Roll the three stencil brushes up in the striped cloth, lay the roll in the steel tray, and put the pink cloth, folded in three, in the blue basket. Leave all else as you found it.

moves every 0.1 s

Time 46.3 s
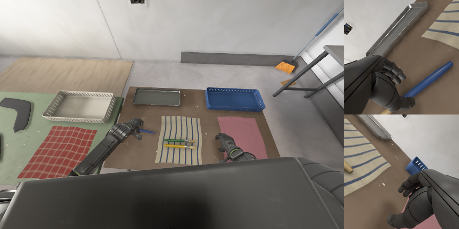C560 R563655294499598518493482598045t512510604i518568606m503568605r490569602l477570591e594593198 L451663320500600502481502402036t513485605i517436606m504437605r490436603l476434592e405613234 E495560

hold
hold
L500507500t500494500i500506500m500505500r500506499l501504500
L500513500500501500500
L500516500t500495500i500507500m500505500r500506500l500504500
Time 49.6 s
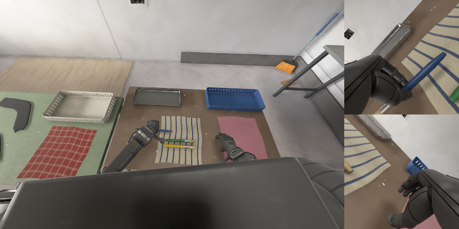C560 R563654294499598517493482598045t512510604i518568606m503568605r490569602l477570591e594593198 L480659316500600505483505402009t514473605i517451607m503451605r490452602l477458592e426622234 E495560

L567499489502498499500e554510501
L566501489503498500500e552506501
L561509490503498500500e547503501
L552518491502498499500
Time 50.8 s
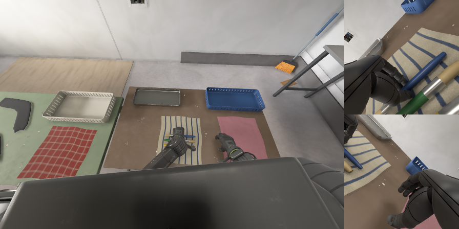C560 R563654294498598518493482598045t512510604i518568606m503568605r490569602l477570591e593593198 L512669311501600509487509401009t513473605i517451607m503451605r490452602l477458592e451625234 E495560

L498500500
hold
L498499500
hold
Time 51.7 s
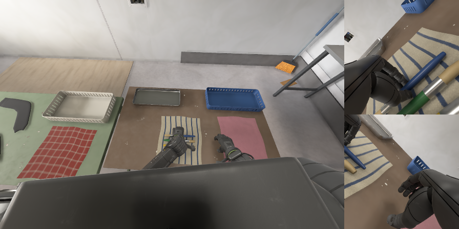C560 R560655292499599516495484599045t512510604i518568606m503568605r490569602l477570591e590595196 L512668311501600509487509401010t514473605i517450607m503450605r489451602l476454592e451625234 E495560

R450508469491507500500 L498493499t499517500i501483499m500483500r500484500l501477500
R445508466490508500500e444509479 L497483497t499517500i500484498m500487500r500488500
R448509467490508500500e459505487 L493474493t500509500i500492498r501491499l502492498
R461513475492506500500e480504496 L480474479499499500500t500503500i500497499r500495500
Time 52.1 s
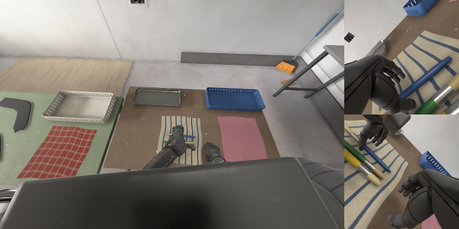C560 R543658281500600505504495600045t512510604i518568606m503568605r490569602l477570591e572598189 L512663310501600509487509401044t513489604i518432605m503433605r489435602l477432592e451625233 E495560

R476518484e496505503 L466482464497497500500
R488515492e504504505 L454491453496496501500l500499500
L450497449495496501500e460488449
L449500448495496501500e463482443
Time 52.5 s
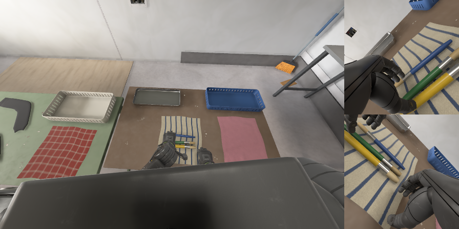C560 R536663276500600501507499600045t512510604i518568606m503568605r490569602l477570591e571599190 L498659296501600505490505401045t513490605i518432605m503432605r489432602l477430592e439623220 E495560

L452502451496496501500
L463509462497497501500
L475515475
L488514488
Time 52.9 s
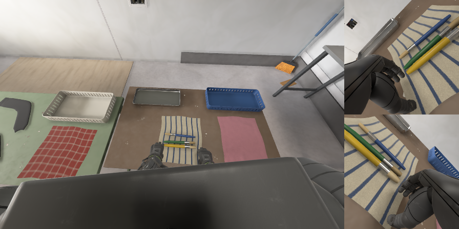C560 R537663277500600501506499600045t512510604i518568606m503568605r490569602l477570591e572599190 L484661282500600501494501400045t513490605i518432605m503432605r489432602l477430592e428617206 E495560

L495508496
hold
hold
hold
hold
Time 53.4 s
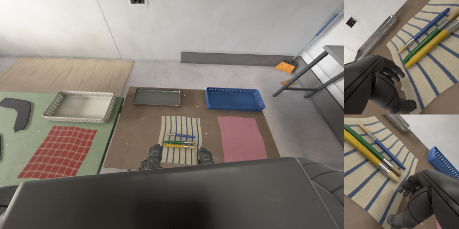C560 R537663277500600501506499600045t512510604i518568606m503568605r490569602l477570591e571599190 L483663281500600501494501400045t513490605i518432605m503432605r489432602l477430592e427616205 E495560

hold
L501500501
hold
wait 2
R500508501 L500508500
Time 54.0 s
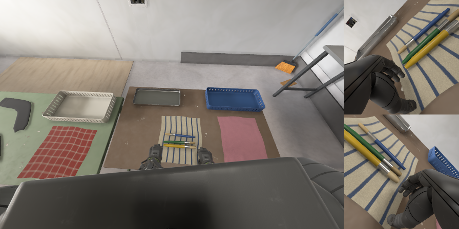C560 R536663277500600501506499600045t512510604i518568606m503568605r490569602l477570591e571599190 L483663281500600501494501400045t513490605i518432605m503432605r489432602l477430592e427616205 E495560

R500515501 L500515501
R500520501 L500520501
R500518501 L500518501
R500512501 L500512500
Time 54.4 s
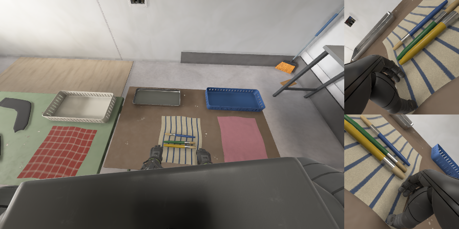C560 R537669277500600501506499600045t512510604i518568606m503568605r490569602l477570591e570601191 L483669281499600501494501400045t513490605i518432605m503432605r489432602l477430592e428616205 E495560

L500506500
Rm500501500
hold
Ri500500499
Rt501503500i500497499m500498500r500497500l500496500 Lt500497500i500503500m500502500r500503500l500503500
Rt501506501i500495500m500496501r500495500l500493500 Lt500495500i500505500m500505500r500505500l500505500
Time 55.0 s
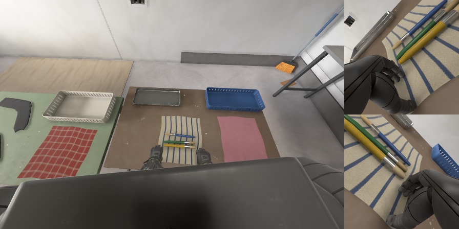C560 R537669277500600501506499600045t512510604i518567605m503568605r490568602l477569591e570601192 L484669281500600501494501400045t512490604i518432605m503432605r489432602l477430592e428616206 E495560

Rr500495500 Li500505500r500505500l500505500
Ri500495500m500495500r500495500l500494500 Li500505500m500504500r500505500l500505500
Ri500495500m500495500r500495500l500494500 Lm500504500r500506500l500505500
Ri500495500m500495500r500495500l500494500 Lt501495500i500504500m500504500r500506500l500505500
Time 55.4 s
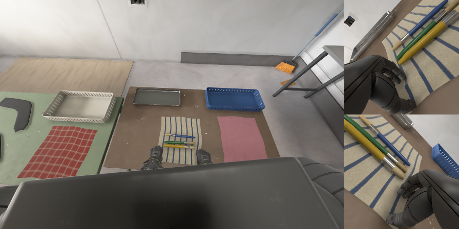C560 R537669277500600500506500600038t512512605i518561605m503563605r490561602l477560591e570601192 L484669281500600501494501400038t512489604i518438605m503437605r489439602l477437592e428616206 E495560

Rt501506499i500496500m500495500r500495500l500495500 Lt501500500i500504500m500504500r500506500l500505500
Ri500495500m500495500r500495500l500495500 Li500504500m500504500r500506500l500505500
Rt501507499i500495500m500495500r500495500l500496500 Li500504500m500504500r500506500l500505500
Ri500495500m500495500r500495500l500495500 Li500504500m500504500r500506500l500505500
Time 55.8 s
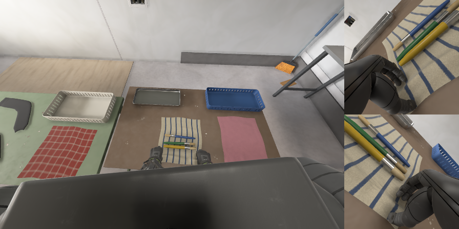C560 R537669277500600501506499600029t512514604i518555605m503557605r490555602l477554591e570601192 L484669281500600501494501400035t512489604i518442605m503442605r489447602l477444592e428616206 E495560

Rt500506500i500495500m500495500r500495500l500496500 Li500504500m500504500r500506500l500505500
Ri500495500m500496500r500494500l500496500 Li500504500m500504500r500506500l500505500
Rt500506500i500495500m500496500r500494500l500496500 Li500504500m500504500r500506500l500505500
Rt500506500i500495500m500496500r500494500l500496500 Li500504500m500504500r500506500l500505500
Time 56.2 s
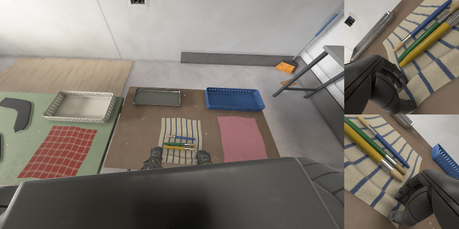C560 R537669277500600501506499600021t512517604i518549605m503552605r490548602l477549591e570601192 L484669281500600501494501400030t512489604i518447605m503446605r489454603l477450592e428616206 E495560

Rt500507500i500495500m500496500r500494500l500496500 Li500504500m500504500r500506499l500505500
Rt501507500i500494500m500495500r500494500l500495500 Li500504500m500504500r500506499l500505500
Rt501508500i500494499m500495500r500494500l500495500 Li500504500m500504500l500505500
Rt501508500i500494498m500495500l501495500 Li500504500m500504500l500505500
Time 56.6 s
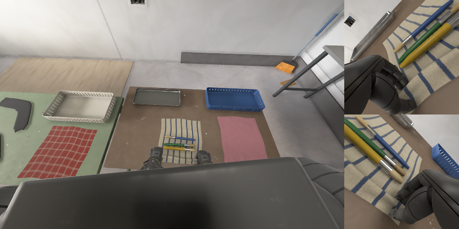C560 R536669277500600501506499600011t512521605i518543606m503547605r489541603l476543592e570601192 L484669282500600501494501400026t512490604i518451605m503451605r489461602l477456592e428616206 E495560

Rt500503499i500495498m500495500 Li500504500m500504500l500504500
Rm500495500 Li500504500m500504500
Ri500499500m500495500 Li500504500m500504500
Rm500496500 Li500505500m500504500
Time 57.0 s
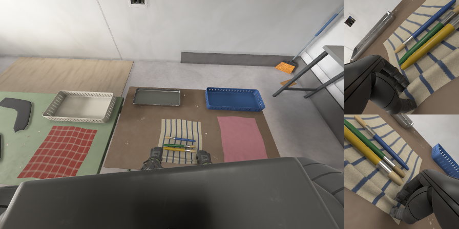C560 R536669277500600501506499600004t512522604i518538604m503540605r490539603l477540592e570601192 L484669282500600501494501400021t512490604i518456605m503456605r489462602l476460592e428616206 E495560

Rt501510498i500501500m500500499 Li500504499m500504500
Rt502522494i499494497m500498498 Li500504499m500504500
Rt504531487i498488494m501495496 Lt500487500i500501500m501500500
Rt504530486i498486493m501493496 Lt502475496i499507497m501502498
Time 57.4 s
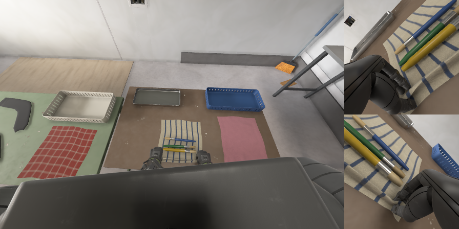C560 R536670277500600501506499600000t512529603i518540605m504539604r490539603l477540592e570601192 L484669281500600501494501400015t512488604i518460605m503460605r489462602l476460592e428616206 E495560

Ri498484492 Lt503463489i498514493m501506496
Lt504465486i498515491m500509496
Rt504529486m499492496 Lt503473488i498514492
Ri498483491 Lt503473488i498515491
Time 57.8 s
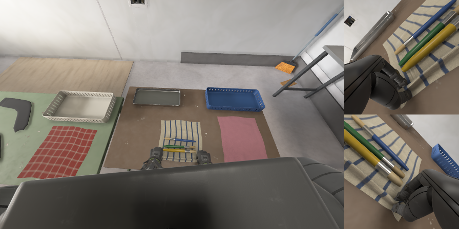C560 R537670277500600501506499600000t512530603i517541605m505539604r490539603l477540592e570601192 L484670281500600501494501400000t513474603i518462604m505463603r489462602l476460592e428616206 E495560

Lt503473488m499507497
Ri498482491m500491496 Lt503472488i497516491m499508497
hold
Rt504530486 Lt503472487
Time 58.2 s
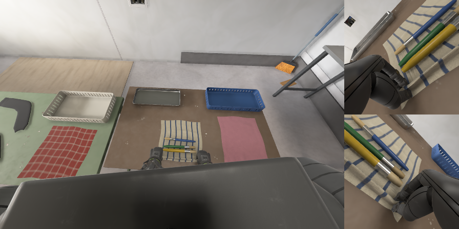C560 R536669277500600501506499600000t512530604i518540605m504538604r490539603l477540592e570601191 L484670281500600501494501400000t513473603i518462604m504464604r489462602l476460592e428616205 E495560

Rt504530485m501491496 Lt503471487m501507496
Ri497482490 Lt503470487
R501502500t504531484i497481490m501491495 L500501501t503470486
R501496502 L500496503
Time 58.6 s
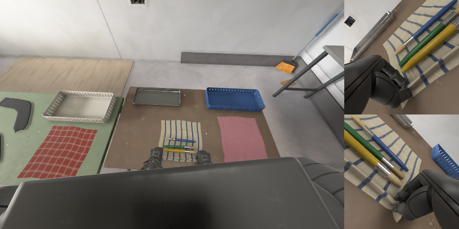C560 R536669277500600501506499600000t512530604i518540605m503538605r490539603l477540592e570601192 L484669281500600501494501400000t514473603i518461604m503464604r489462602l476460592e428616205 E495560

R502490505 L500489506t503470486
R501485507 L500484508
R501484507 L500484507
R500489504 L500489505
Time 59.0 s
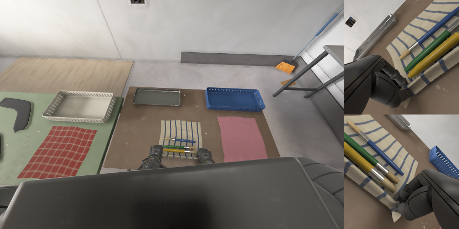C560 R537665279500600501506499600000t512531604i518540605m504538605r490539603l477540592e571601192 L484665283500600501494501400000t514472603i518461604m503464604r489462602l476460592e428617206 E495560

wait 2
L500500500
hold
R500500502 L500500502
R501496511 L500496510
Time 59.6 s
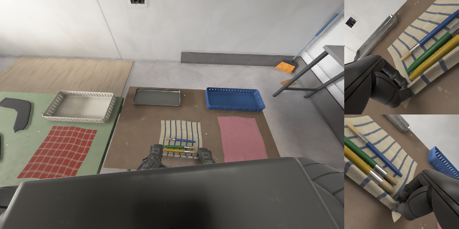C560 R537664279500600501506499600000t512531604i518540605m504538605r490539603l477540592e571602192 L484664284500600501494501400000t514472603i518461604m503464604r489462602l476460592e429617206 E495560

R501492521 L501492521
R502491530 L502491529
R502493533 L502493533e506511529
R503497533 L502497533e505510529
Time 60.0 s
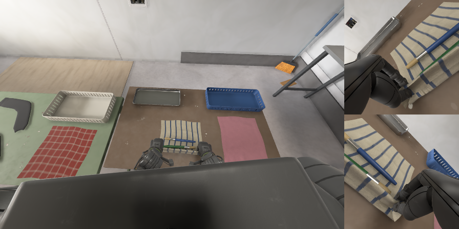C560 R537661288500600501506499600000t512531604i518540605m504538605r490539603l477540592e572607198 L484661292499600501494501400000t514472603i518461604m503464604r489462602l476460592e431620213 E495560

R502500532 L501501532e505508528
R502504530 L501504530e507507525
R502506527 L501506527
R502508524 L501507524
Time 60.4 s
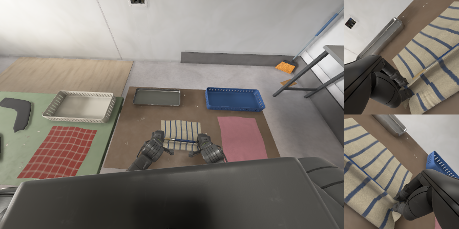C560 R538662298500600500506500600000t512531604i518540605m504538605r490539603l477540592e571613208 L485662302499600501494501400000t514472603i518461604m503464604r489462602l476460592e433623222 E495560

R501507520 L501507520
R501505513 L500505513
L500503506
hold
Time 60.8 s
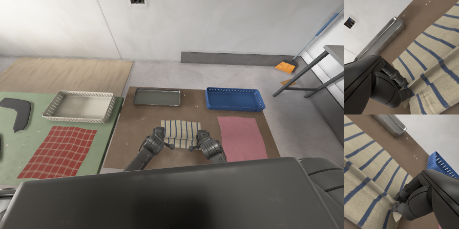C560 R538664304500600501506500600000t512531604i518540605m504538605r490539603l477540592e571616213 L485664308499600501494501400000t514472603i518461604m503464604r489462602l476460592e435624226 E495560

hold
hold
R500500500t504527487i497485492m501494496r500502500l499502501 L499500501t502473488i497514493m501504497r500498501l500498500
R500500502t502512495i499498498m500505499r500507500l498507501 L499500502t501487496i499500499m500493500r499490501l498492501
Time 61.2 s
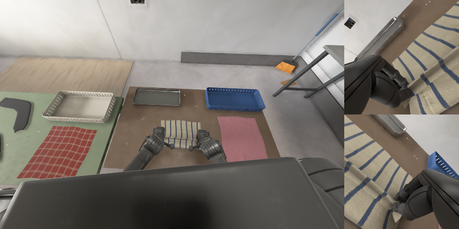C560 R538664304500600501506499600000t512531604i518540605m505539605r490539603l477540592e571616213 L485664308500600501494501400000t514472603i518461605m503463604r489462602l477460592e435624227 E495560

R500500503t500494500i499514501m499518502r499518500l498520501 L500499503t499504500i500484502m500482501r499484501l499483501
R500499504t500487501i500518500m498521501r499520500l500519500 L500499503t499511501i500480501m500481501r500482501l500478500
R500498504t500483502i499518500m498516500r500514500l501514499 L500498504t498515502i499482500m501486500r501489500l502487499
R500498506t500490501i500510500r501507500l502506499 L500498506t499509501i499491499m500491500r501492499l502494499
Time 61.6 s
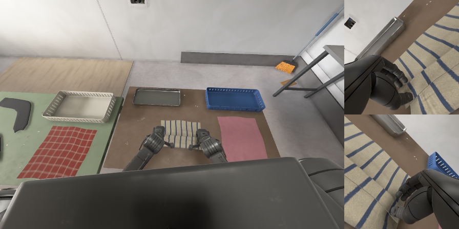C560 R538664305500600501506499600024t513521604i518557605m504559606r489559603l476560592e571617214 L485664309499600501494501400024t513480604i518442606m503444605r489443603l476439592e435624228 E495560

R500496507t500497500e503502508 L501497507t500503500l501498499
R500495509 L501495509
R500491509m500499500 L501491509l500499500
R500488507 L500488508
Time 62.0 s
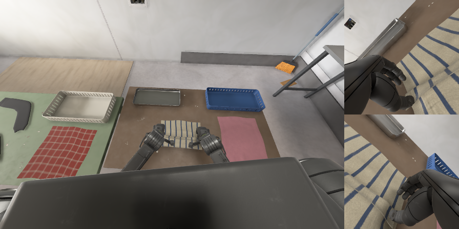C560 R539663308500600501506499600030t513518604i518561605m503561605r490561603l477562592e572618217 L485663312499600501494501400030t513482604i517439605m503439605r489439602l477437592e436624230 E495560

R498481501 L498483503
R493477492502500500500 L495480499500501500500
R480481480507500499500e491494478 L485479496502504499500
R468490470513500499500e491488467 L474483494505508499500
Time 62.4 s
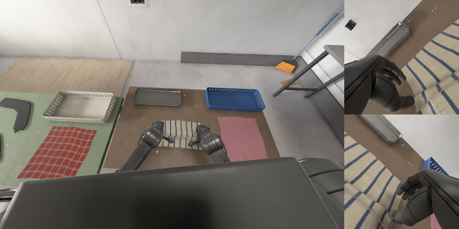C560 R536656306500600503506497600030t513518604i518561605m503560605r490561603l477562592e570617215 L484656313500600501493501400030t513483604i517439605m503439605r489439602l477437592e434624231 E495560

R456499463518500499500e491484462 L462489494507511498500
R450504459520500499500e494483467 L454494495509513498500
R448506458520500499500e492486473 L453497496509513498500
R451506460519499499500e494492484 L456499497508512499500
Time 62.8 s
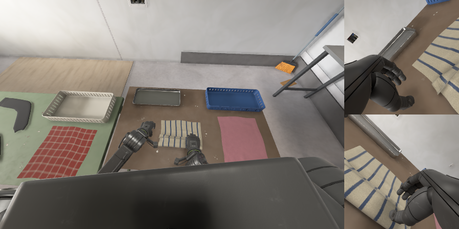C560 R521656294502597525507475597030t513518604i518561605m503560605r490561603l477562592e568612204 L470653312503599511478511403031t513483604i517439605m503439605r489439602l477437592e416618227 E495560

R460505467516499500500e495496492 L466499498506510499500
R471504476512499500500e498500500 L475500499504508499500
R484503487e499501503 L486500499
hold
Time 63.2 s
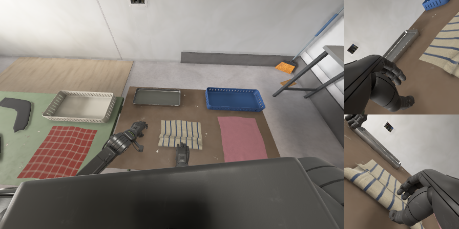C560 R509658285503592540506460591030t513518604i518561605m503560605r490561603l477562592e567611202 L460653312506599516469517407031t513483604i517439605m503439605r489439602l477437592e403610225 E495560

L499500500
hold
hold
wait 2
R501499500
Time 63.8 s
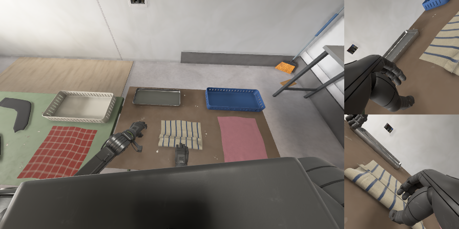C560 R509658285502591540506460591030t513518604i518561605m503560605r490561603l477562592e566611202 L459653311506599516469517407031t513483604i517439605m503439605r489439602l477437592e403610224 E495560

L501500499
hold
hold
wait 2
Rt513504501i500509500m500505501r500501500
